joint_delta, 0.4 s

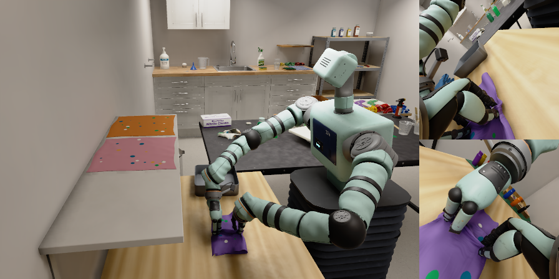R joints 80 7 -65 45 108 -59 -26, 550 139 797, 0 2 -100, 11 99 2, 0, tips 13 30 105, 19 42 105, 4 43 106. L joints 59 60 -64 102 109 -53 -26, 467 138 796, 0 -3 -100, -14 99 -3, 0, tips 11 -28 105, 17 -40 105, 2 -41 105. Torso joints 210. Base. Camera 673 964 1504, -11 -92 -38, -99 11 0

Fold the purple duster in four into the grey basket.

R544533476554524478564500t502524490i497486493m500492496 L546528500542518462564500t503478491i498514493m502506497 T501
